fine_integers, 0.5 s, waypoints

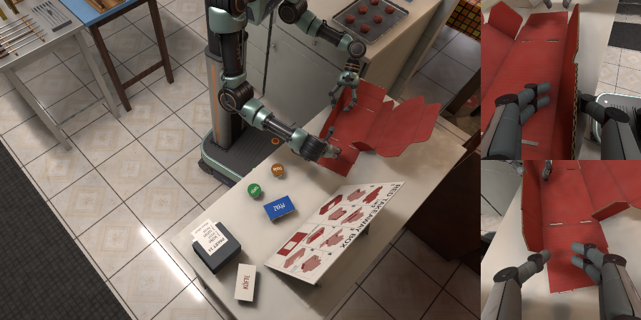R 488 -180 892, 10 64 -76, 99 -2 11, 30, tips 0 -24 145, 12 23 146, -12 23 147. L 435 53 862, 21 -69 -69, -98 -16 -15, 32, tips 0 25 145, 12 -24 146, -12 -25 146. Base. Camera 587 -954 2024, -27 41 -87, 83 56 1
48761,-18049,89213,-18382,-18659,-7837,3012,0,-2420,14523,1151,2311,14647,-1152,2292,14686,43469,5348,86211,18999,-17266,9499,3241,0,2534,14499,1151,-2361,14642,-1152,-2472,14637,0,0,0

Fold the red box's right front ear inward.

44152,-18750,88323,-18340,-18623,-7796,3001,0,-2363,14529,1151,2263,14653,-1152,2285,14731,43251,5337,85247,19035,-17171,9184,3643,0,2524,14502,1152,-2373,14637,-1151,-3157,14964,-5,3,0
